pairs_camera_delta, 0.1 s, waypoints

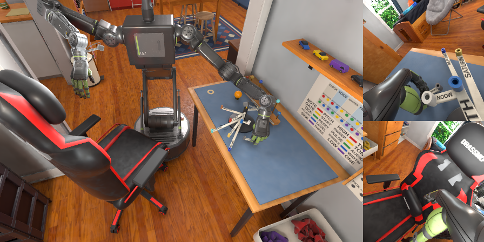R -458 -164 984, 1 67 74, 4 74 -67, 96, tips 15 -12 123, 21 106 124, 4 106 125, -13 107 122, -28 104 102. L 393 102 1082, -6 67 74, 20 -72 66, 15, tips 15 -29 124, 23 -56 125, 7 -62 125, -10 -40 63, -21 -39 57. Base. Camera 1604, -1 -67 -74

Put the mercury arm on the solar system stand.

R: position x=+0 y=+0 z=+0 rotation rx=+0.1 ry=+0.0 rz=+0.0 thumb thumb_x=+0 thumb_y=+0 thumb_z=+0 | L: position x=-1 y=-60 z=-61 rotation rx=+0.0 ry=-0.1 rz=-0.2 grip=-14 thumb thumb_x=+1 thumb_y=-10 thumb_z=-2 index index_x=-1 index_y=+4 index_z=-2 middle middle_x=-1 middle_y=+6 middle_z=-2 ring ring_x=+0 ring_y=+0 ring_z=-4 little little_x=+0 little_y=+0 little_z=-3 | base forward=+0 left=+0 turn_left=+0.0
